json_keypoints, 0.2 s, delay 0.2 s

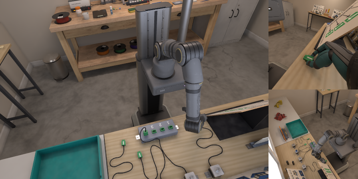R 347 99 12, -53 1 -85, 1 100 0, 7, tips 13 24 104, 13 51 105, 6 37 59. Base. Camera 742 -302 783, -67 11 -73, 23 97 -7
{"arm": {"points": [411.0, 98.1, 113.8, 347.3, 85.1, 12.0, 347.5, 112.5, 12.1], "thumb": [13.5, 23.8, 104.5], "index": [12.9, 51.0, 105.5], "middle": [5.7, 36.6, 58.8]}, "base": [0.0, 0.0, 0.000]}

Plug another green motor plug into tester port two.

{"arm": {"points": [404.7, 93.9, 135.8, 347.5, 84.3, 30.3, 347.7, 104.3, 30.3], "thumb": [15.0, 46.2, 96.6], "index": [17.0, 29.0, 96.5], "middle": [5.7, 36.7, 54.5]}, "base": [0.1, 0.1, 0.000]}
